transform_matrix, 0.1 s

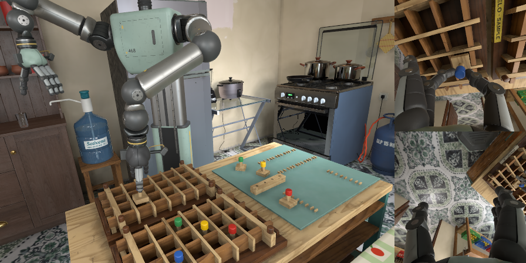R 485 -270 441, 0 0 -100, 0 100 0, 126, tips 0 -75 145, 23 74 147, 0 74 147, -23 74 147. L 576 134 130, 0 -9 -100, 89 45 -4, 15, tips 0 17 144, 23 -87 141, 0 -16 146, -23 -78 145. Base. Camera 1210 512 542, -92 -24 -32, -23 97 -6
right matrix: -1.000 0.001 -0.002 0.485 0.001 1.000 0.000 -0.270 0.002 0.000 -1.000 0.441; gripper: 0.126; thumb: 0.000 -0.075 0.145; index: 0.023 0.074 0.147; middle: 0.000 0.074 0.147; ring: -0.023 0.074 0.147
left matrix: -0.447 0.894 -0.001 0.576 0.891 0.445 -0.094 0.134 -0.084 -0.043 -0.996 0.130; gripper: 0.015; thumb: 0.000 0.017 0.144; index: 0.023 -0.087 0.141; middle: 0.000 -0.016 0.146; ring: -0.023 -0.078 0.145
base: 0.000 0.000 0.000

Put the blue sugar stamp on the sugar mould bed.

right matrix: -1.000 0.001 -0.002 0.484 0.001 1.000 0.000 -0.270 0.002 0.000 -1.000 0.441
left matrix: -0.447 0.894 -0.002 0.576 0.891 0.445 -0.095 0.134 -0.084 -0.044 -0.996 0.125; gripper: 0.000; thumb: 0.000 0.000 0.136; index: 0.023 -0.089 0.141; middle: 0.000 0.012 0.132
